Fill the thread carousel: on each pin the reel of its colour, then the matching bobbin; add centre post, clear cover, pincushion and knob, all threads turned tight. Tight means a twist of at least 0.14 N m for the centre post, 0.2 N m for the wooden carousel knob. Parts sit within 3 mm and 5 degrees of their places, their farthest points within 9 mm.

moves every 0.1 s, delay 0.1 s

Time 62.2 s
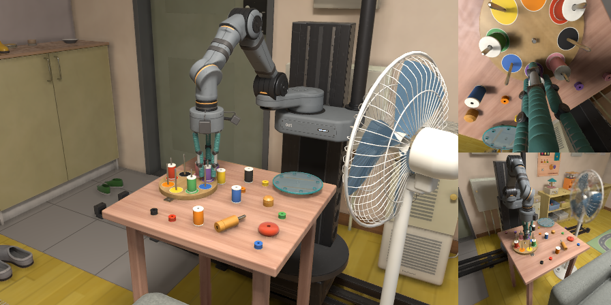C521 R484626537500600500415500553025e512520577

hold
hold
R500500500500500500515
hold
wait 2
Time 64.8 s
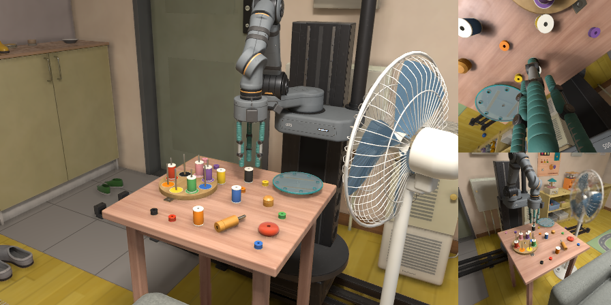C521 R516619542500600500413500549041e530509586

R499514500
R499519500
R500520500
R500517500
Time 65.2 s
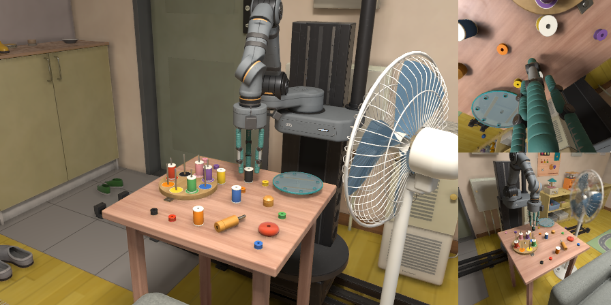C521 R516626542500600501413500549041e529511583

R500512500
R500506500
hold
hold
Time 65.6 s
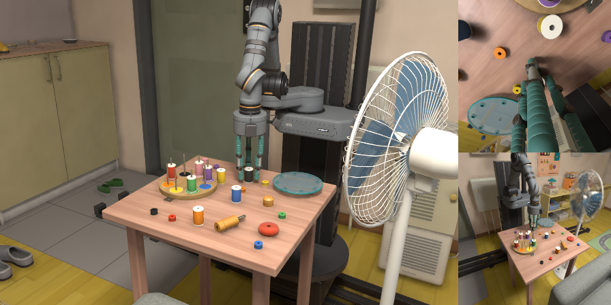C521 R516630542500600500413500549041e528513580

R500500500500500500481
hold
hold
hold
hold
